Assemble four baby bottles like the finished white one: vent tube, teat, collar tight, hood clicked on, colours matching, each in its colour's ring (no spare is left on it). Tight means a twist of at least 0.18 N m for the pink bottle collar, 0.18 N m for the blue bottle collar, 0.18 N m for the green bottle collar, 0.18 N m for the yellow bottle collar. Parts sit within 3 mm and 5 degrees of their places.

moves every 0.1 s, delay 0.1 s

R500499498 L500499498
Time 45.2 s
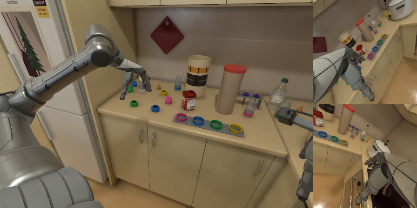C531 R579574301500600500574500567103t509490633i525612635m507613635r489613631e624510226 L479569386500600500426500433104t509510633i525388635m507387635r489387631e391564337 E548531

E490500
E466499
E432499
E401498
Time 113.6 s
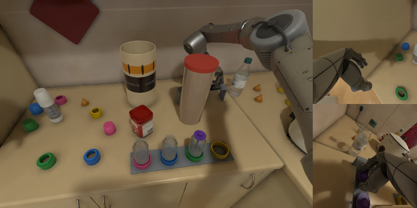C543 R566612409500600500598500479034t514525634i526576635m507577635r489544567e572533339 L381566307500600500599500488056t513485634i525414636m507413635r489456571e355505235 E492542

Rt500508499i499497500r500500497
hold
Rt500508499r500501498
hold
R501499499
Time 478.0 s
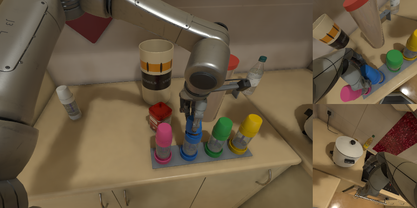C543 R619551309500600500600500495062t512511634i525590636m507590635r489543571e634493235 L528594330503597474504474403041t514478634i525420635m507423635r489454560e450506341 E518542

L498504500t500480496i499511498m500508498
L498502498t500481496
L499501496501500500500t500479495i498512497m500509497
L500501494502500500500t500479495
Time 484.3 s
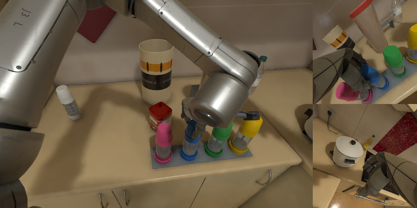C543 R619551309500600500600500495062t512511634i525590636m507590635r489543571e634493235 L528595327500600500504500400044t513481634i526419635m506422634r489453560e465498334 E518542

L498476499500499500500t499506500i500493500m500492501r500502504
L497474501500497500500t499508500i500491500m500490501r500501505
L491475508500489500500t499505500i500494500m500492501r500501506
L483480516500481500500r500501506
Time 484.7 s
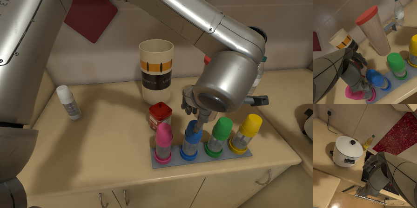C543 R619551309500600500600500495062t512511634i525590636m507590635r489543571e634493235 L527584329500600500512500401061t512488634i526410635m506412635r489454565e460493332 E518542

L475490525500474500500m501498500
L469500531500471500500r500502504e486504505
L465511532500472500500m500499500
L462518530500475500500r500501502
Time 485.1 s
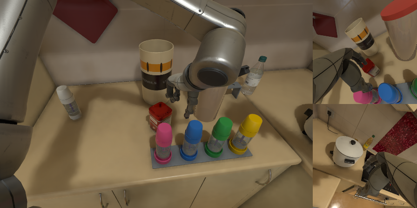C543 R619551309500600500600500495062t512511634i525590636m507590635r489543571e634493235 L515584341501600500551500414062t512489634i526410635m507410635r489456570e453494334 E518542

L459522527500479501500
L457522524500483501500
L455519522501487501500
L452514520501490500500e466507501
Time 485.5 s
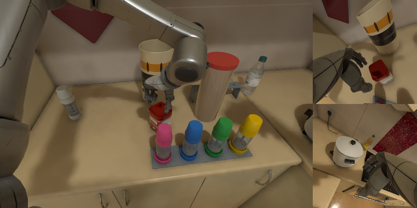C543 R619551309500600500600500495062t512511634i525590636m507590635r489543571e634493235 L496594352500600500572500431062t512489634i526410635m506410635r489457571e440501338 E518542

L450509517500492500500e461505497
L449503515500493500500e457504494
L448498514501495501500
L448493513501496501500
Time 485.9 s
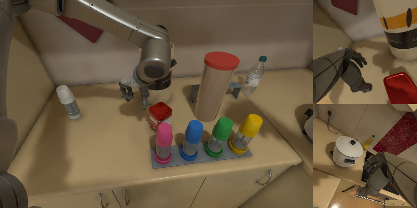C543 R619551309500600500600500495062t512511634i525590636m507590635r489543571e634493235 L474596360500600500579500439062t512489634i526410635m506410635r489457571e421502335 E518542

L448488511500497500500
L449485510500497500500
L450482509500497501500
L453480509500497501500e462499474
